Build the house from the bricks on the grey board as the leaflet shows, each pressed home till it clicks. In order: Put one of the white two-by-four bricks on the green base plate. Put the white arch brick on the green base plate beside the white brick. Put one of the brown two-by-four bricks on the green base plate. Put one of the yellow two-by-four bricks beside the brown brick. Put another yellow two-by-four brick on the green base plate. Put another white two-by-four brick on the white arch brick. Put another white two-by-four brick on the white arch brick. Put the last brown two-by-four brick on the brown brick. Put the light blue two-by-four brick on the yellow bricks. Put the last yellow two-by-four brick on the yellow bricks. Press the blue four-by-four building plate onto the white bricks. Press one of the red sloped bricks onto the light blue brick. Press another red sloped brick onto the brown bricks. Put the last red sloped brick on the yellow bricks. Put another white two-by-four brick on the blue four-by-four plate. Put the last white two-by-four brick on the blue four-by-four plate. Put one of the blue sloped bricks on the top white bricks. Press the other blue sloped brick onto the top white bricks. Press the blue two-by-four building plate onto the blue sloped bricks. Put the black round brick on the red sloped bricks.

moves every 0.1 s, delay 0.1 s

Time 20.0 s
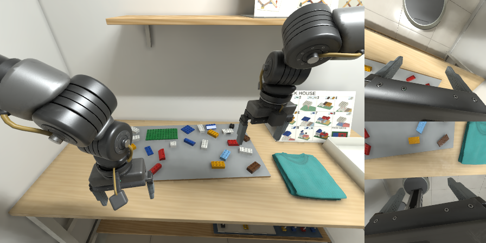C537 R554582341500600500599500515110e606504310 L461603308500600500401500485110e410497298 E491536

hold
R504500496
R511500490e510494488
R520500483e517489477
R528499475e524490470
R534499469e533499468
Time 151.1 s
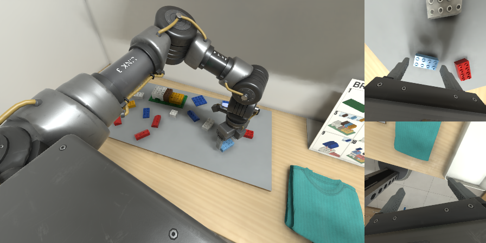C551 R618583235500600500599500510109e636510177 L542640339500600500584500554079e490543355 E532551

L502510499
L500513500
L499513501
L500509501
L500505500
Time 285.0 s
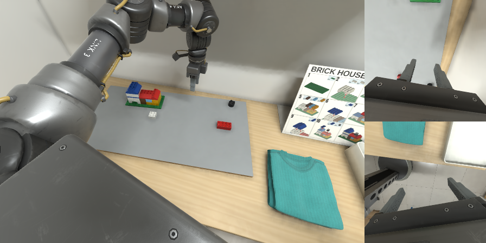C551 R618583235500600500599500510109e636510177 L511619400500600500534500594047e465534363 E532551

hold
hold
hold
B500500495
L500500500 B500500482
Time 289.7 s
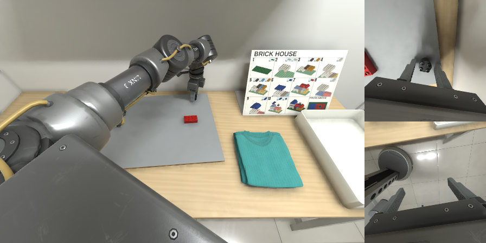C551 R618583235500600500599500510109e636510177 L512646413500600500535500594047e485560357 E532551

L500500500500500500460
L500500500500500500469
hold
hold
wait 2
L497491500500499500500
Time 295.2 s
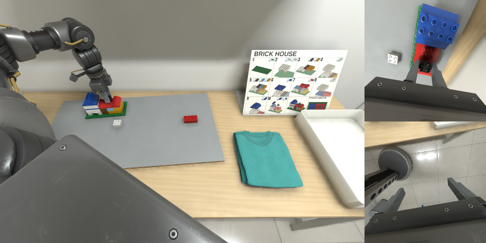C551 R618583236500600500599500510109e636510177 L408630392500600500486500599038e379546342 E532551

hold
L500496500
L500489499
L501479499e499491498
L501470500e500483498
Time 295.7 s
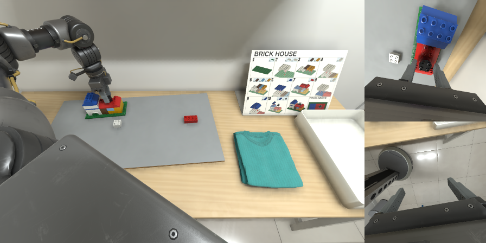C551 R618583235500600500599500510109e636510177 L409626392500600500486500599042e379544341 E532551

L501467501500500500538e501476498
L500467500e502472497
L500473499e502476497
L500479500e502481497
L500488500e502488499
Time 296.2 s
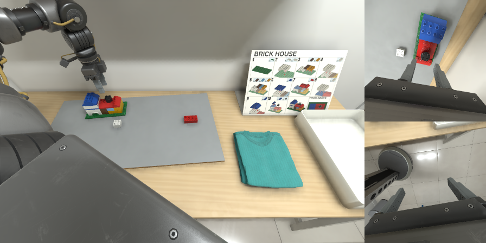C551 R618583236500600500599500510109e636510177 L409612392500600500486500599059e380533340 E532551

L500495500
L499499500
hold
L500500500
hold
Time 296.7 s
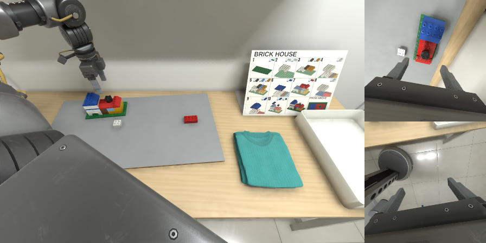C551 R618583235500600500599500510109e636510177 L409611392500600500486500599080e380532340 E532551

hold
hold
hold
hold
hold
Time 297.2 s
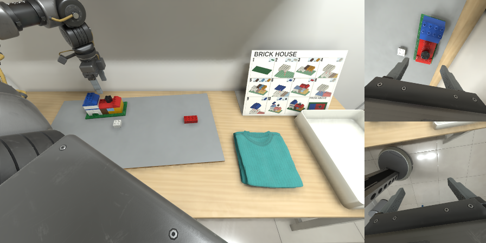C551 R618583235500600500599500510109e636510177 L409611392500600500486500599080e380532340 E532551

hold
hold
hold
hold
hold
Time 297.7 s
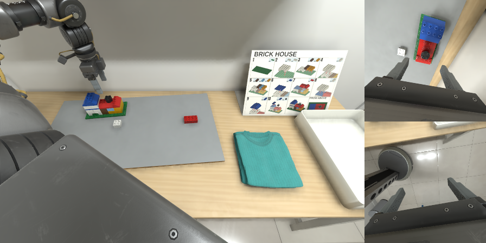C551 R618583235500600500599500510109e636510177 L409611392500600500486500599080e380532340 E532551

done
